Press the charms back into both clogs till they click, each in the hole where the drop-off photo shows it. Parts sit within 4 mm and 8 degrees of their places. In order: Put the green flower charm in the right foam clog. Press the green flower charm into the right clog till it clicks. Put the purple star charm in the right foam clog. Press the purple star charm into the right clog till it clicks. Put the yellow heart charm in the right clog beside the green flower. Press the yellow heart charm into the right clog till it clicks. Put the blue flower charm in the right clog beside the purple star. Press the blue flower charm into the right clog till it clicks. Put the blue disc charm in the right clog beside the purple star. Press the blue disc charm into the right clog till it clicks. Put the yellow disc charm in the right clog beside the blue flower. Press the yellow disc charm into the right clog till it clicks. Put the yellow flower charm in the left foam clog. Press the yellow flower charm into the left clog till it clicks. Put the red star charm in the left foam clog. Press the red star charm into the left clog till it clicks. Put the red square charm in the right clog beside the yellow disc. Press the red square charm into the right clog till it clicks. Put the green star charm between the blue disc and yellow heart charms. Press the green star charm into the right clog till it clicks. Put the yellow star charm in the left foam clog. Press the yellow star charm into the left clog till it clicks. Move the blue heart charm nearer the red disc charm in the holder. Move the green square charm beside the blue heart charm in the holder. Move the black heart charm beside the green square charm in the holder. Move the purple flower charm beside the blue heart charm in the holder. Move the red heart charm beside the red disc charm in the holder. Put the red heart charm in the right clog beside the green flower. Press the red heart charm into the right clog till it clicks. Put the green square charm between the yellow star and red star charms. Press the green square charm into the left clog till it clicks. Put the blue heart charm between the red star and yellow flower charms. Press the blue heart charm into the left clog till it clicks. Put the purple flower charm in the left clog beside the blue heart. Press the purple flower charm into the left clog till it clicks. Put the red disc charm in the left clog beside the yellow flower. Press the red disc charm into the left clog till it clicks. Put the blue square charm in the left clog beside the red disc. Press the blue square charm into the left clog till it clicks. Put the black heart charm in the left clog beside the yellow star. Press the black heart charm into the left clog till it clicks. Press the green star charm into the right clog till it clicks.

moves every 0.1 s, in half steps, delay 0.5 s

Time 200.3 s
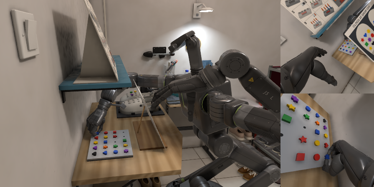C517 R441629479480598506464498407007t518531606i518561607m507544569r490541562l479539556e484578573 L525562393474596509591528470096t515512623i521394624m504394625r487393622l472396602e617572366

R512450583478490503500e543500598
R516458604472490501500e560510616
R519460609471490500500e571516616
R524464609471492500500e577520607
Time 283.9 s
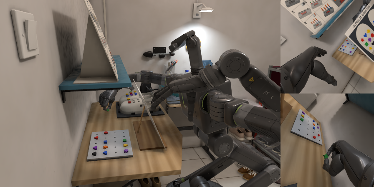C517 R450610523469593481471472409002t518533606i519557608m506544568r490541560l478540555e518580619 L525562393474596509591528470096t515512623i521394624m504394625r487393622l472396602e617572366

R554478601509504485500t499502499
R550482601508502480500
R548484602507502478500
R546486603506502477500e557504506
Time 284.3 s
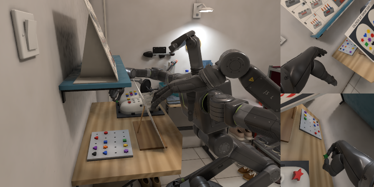C517 R462603542467593488463475410002t518533606i519557608m506544568r490541560l478540555e538577629 L525562393474596509591528470096t515512623i521394624m504394625r487393622l472396602e617572366

R545490605506502477500
R541492600505502478500
R539496592504502481500
R533500579503502483500
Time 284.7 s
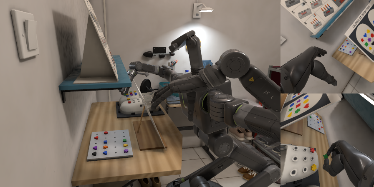C517 R473599563477597494459484410002t517533607i519557609m506544567r490541559l479540554e554576632 L525562393474596509591528470096t515512623i521394624m504394625r487393622l472396602e617572366

R524506558501502487500
R516508539501500490500
R509506521
hold
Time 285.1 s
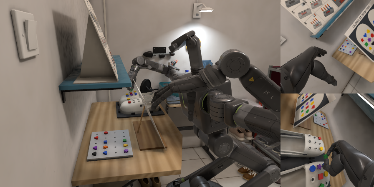C517 R483598583490600497455493411002t517533607i519557609m506544567r490541559l479540554e564576633 L525562393474596509591528470096t515512623i521394624m504394625r487393622l472396602e617572366

hold
hold
hold
R497500499
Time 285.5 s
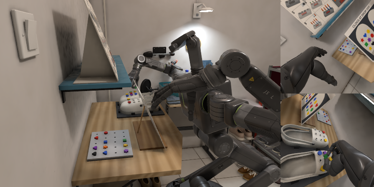C517 R488599594498600498454497411002t517533607i519557609m506544567r490541559l479540554e568576632 L526562393474596509591528470096t515512623i521394624m504394625r487393622l472396602e617572366

R496500498
hold
hold
hold
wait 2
